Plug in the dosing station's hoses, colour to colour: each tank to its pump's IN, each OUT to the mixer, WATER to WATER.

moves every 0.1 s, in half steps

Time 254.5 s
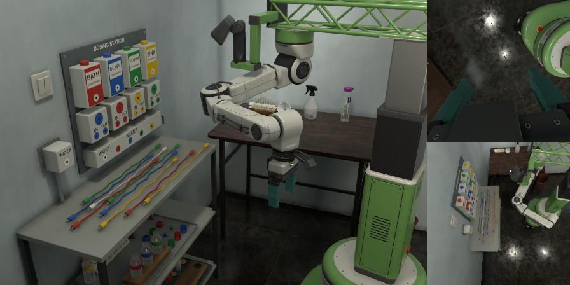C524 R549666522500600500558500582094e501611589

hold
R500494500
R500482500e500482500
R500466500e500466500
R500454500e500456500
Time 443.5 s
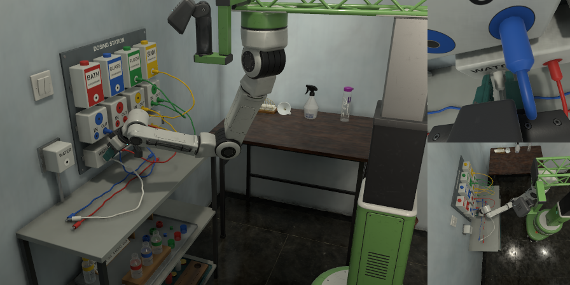C524 R393681631438573528541500591023e511659609

R536450457498492496500
R534440436500482497500
R520440416500474500500e506504495
R507450404500468500500
R496468409500462500500
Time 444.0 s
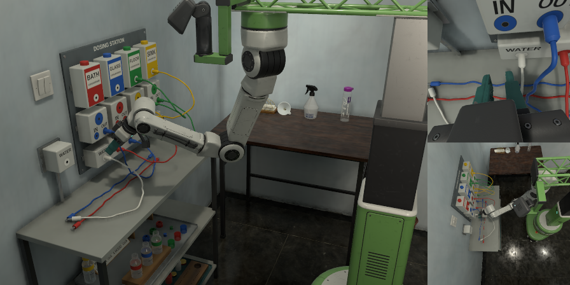C524 R400666613435574516524500597023e513661607

R490488414498460499500
R483504424498460499500
R480512432500460500500
R478516438500460500500
R478518438500460500500e482486522
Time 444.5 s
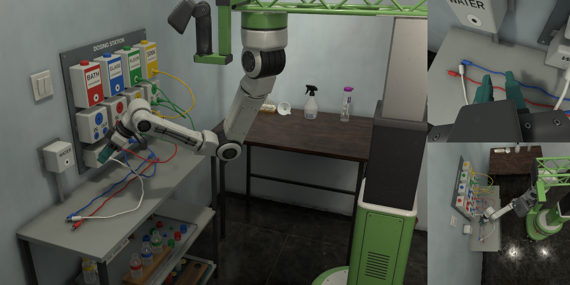C524 R395667593434575492487500599023e510659608

R478518438500460500500e480484525
R480520439497462500500e477482523
R480520439497462500500
R480520442500460500500
R482522446500460500500
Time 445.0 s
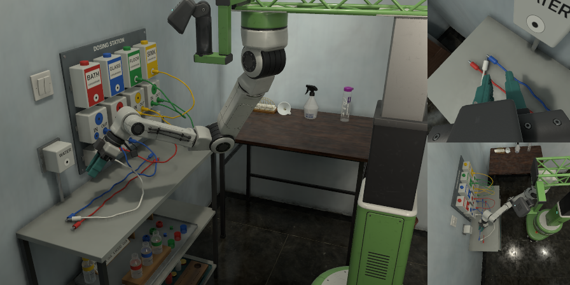C524 R390672578440575471456500590023e503654614

R486522448500460500500
R489524453500462500500
R490526456498462499500
R489528460497460500500
R491528464499460502500
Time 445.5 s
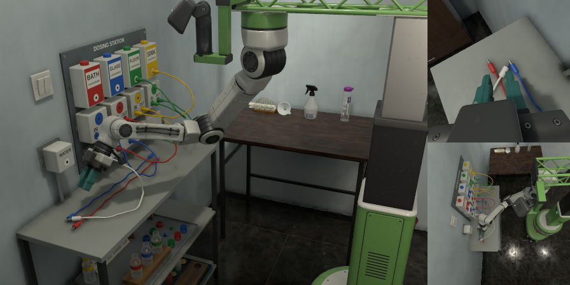C524 R386680564457575449424501565023e493647618

R494534464500460500500
R492540463500462500500
R491554464500470500500
R492564470500480500500
R493556478500490500500
